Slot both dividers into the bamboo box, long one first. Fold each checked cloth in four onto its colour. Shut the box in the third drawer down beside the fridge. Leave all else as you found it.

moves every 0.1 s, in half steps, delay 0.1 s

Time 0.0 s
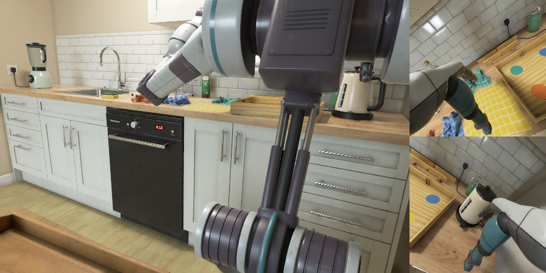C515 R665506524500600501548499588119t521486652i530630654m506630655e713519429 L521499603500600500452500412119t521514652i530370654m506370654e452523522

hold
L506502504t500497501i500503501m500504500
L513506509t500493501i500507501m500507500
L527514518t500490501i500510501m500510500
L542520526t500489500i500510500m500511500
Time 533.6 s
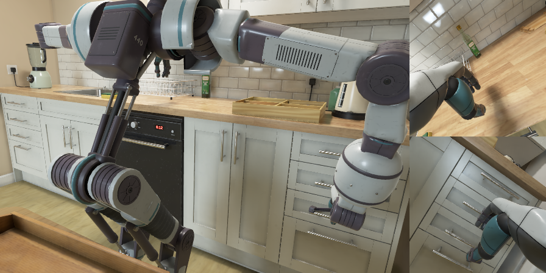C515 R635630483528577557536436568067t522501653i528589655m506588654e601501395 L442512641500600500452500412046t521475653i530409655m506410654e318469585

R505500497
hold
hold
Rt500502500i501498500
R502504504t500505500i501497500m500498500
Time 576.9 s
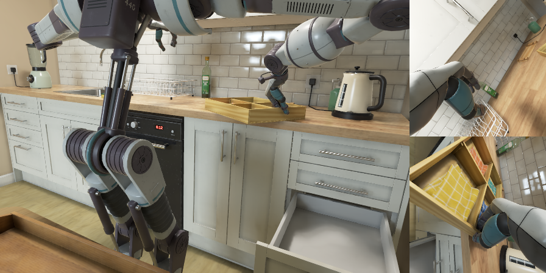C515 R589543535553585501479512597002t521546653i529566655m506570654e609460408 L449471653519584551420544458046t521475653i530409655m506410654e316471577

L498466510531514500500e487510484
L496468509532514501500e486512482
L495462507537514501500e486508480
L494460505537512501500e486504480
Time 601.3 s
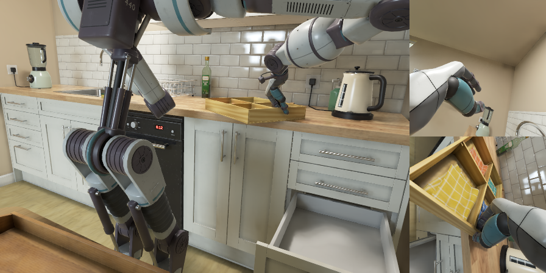C515 R589543535552585501479512597002t522546653i529567655m506570654e609461407 L346478678449500586558574535030t522467653i530417655m506417655e451542557

L497502499498500501500e448534482
L499502498e438534480
Le428536478
L500504500e419538478
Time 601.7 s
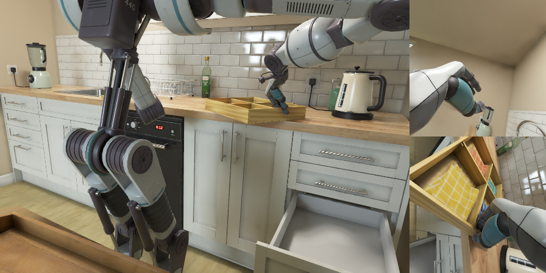C515 R589543535552585501479512597002t522546653i529567655m506570654e609460407 L346478678448500586558574535030t522467653i530417655m506417655e440549554

Le413534479
Le439522486
hold
L500502500
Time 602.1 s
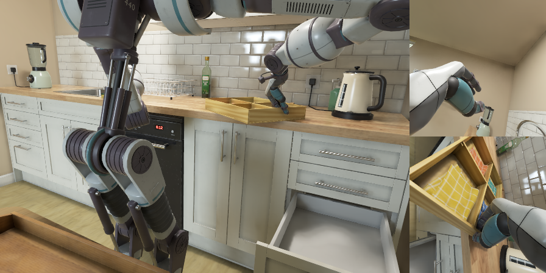C515 R589543535552585501479512597002t522546653i529567655m506570654e609461407 L346478678449500586558574535030t522467653i530417655m506417655e424556549

hold
hold
L506504495499500498500e504502494
L515508490495502496500e505506484
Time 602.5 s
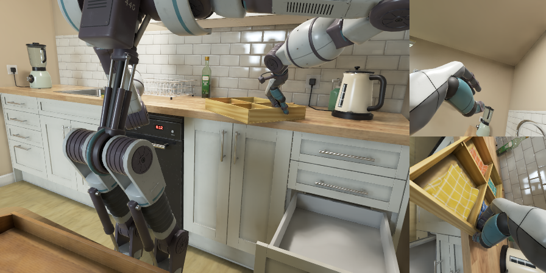C515 R589543535552585501479512597002t522546653i529567655m506570654e609461407 L346478678449500586558574535030t522467653i530417655m506417655e423556549

L530514480494506492500e507512470
L543520474490508489500e501518459
L547526469489508488500e491522451
L550528470488510486500e479524450
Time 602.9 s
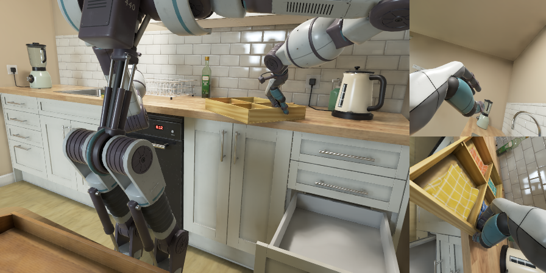C515 R589543535552585501479512597002t522546653i529567655m506570654e609461407 L354482674453508588564572528030t522467653i530417655m506417655e424559543

L550530470486510487500e468524451
L551530467486510487500e458522454
L551528467488510486500e450518458
L550528470488510486500e443516464
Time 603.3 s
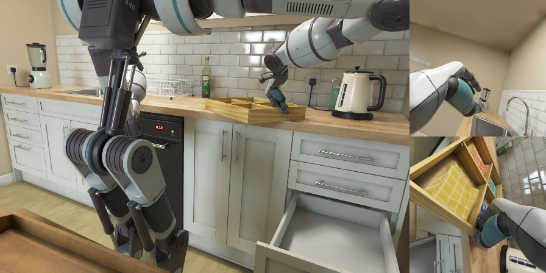C515 R589543535552585501479512597002t522546653i529567655m506570654e609461407 L365489667461520590573566517030t522467653i530417655m506417655e418564533

L550528470487510488500e441512467
L549530468487508488500e439510473
L549528468486508487500e437506478
L547528469486510487500e435502484
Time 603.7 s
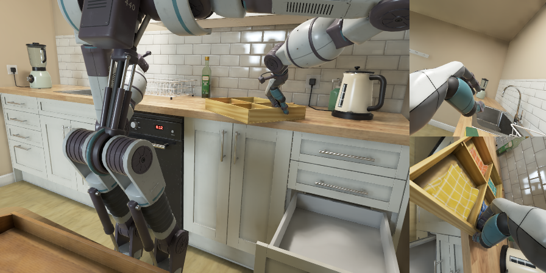C515 R589543535552585501479512597002t522546653i529567655m506570654e609461407 L377495660469531590580560507030t522467653i530417655m506417655e406567525

L548528471486510487500e434498489
L548530471486510485500e435496495
Rt506530487i500485494 L548528471488510486500e437494501
L547528469486510487500e445494501
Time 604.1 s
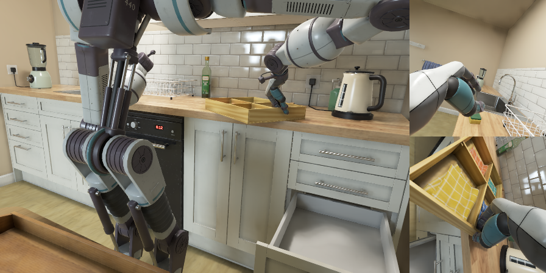C515 R589543535552585501479512597002t522546653i529567655m506570654e609460408 L388502654480542589586551495030t522467653i530417655m506417655e392567522

L547526469486510487500e463494503
L550526470488510486500e487498497
L551528472488510486500e512504489
L550526470486510487500e504502495
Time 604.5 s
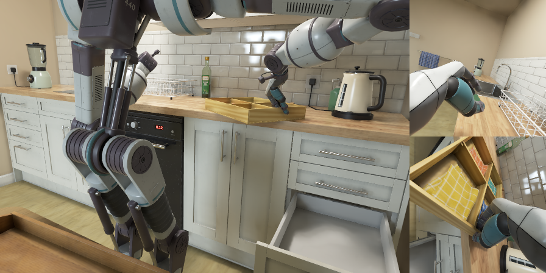C515 R589543535552585501479512597002t522546653i530566655m506570654e609461407 L400509647491551586590542485030t522467653i530417655m506417655e384566521

L550526470486510487500e487496502
L548528471486510487500e500500496
L548528471488510486500e522504486
Ri499486495 L550528470488510486500e505502493
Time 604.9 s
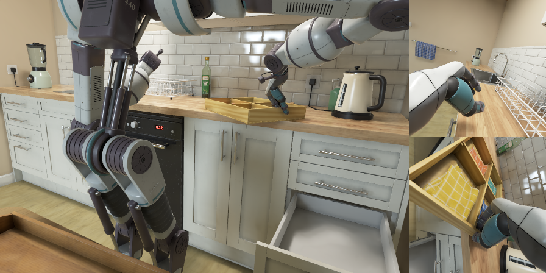C515 R589543535552585501479512597002t522546653i530566655m506570654e609461407 L411515641502559581592531475030t522467653i530417655m506417655e384566519

L550528470486510487500e487496505
L546528472486510487500e499498498
L545528475486508487500e520506487
L545526475489508488500
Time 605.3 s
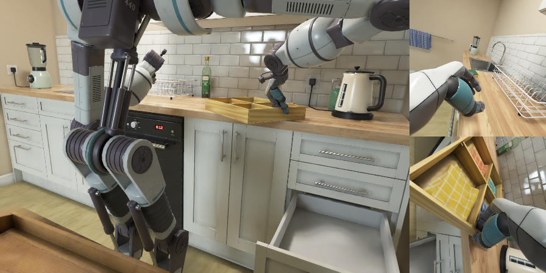C515 R589543535552585501479512597002t522546653i531566655m506570654e609460407 L422522634514565575592519467030t522467653i530417655m506417655e384567518

L535518480493508490500
L520512487495504494500
L508506494496502497500
hold
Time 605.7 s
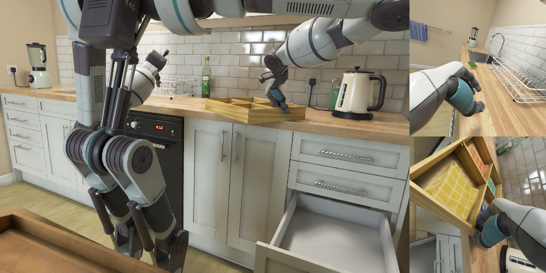C515 R589543535552585501479512597002t522546653i531566655m506570654e609461408 L429526630521567571592511462030t522467653i530417655m506417655e389568514

L500500500
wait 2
R496498502 B500500499
R496500505500500500500 B500500498
R495500507 B500500496
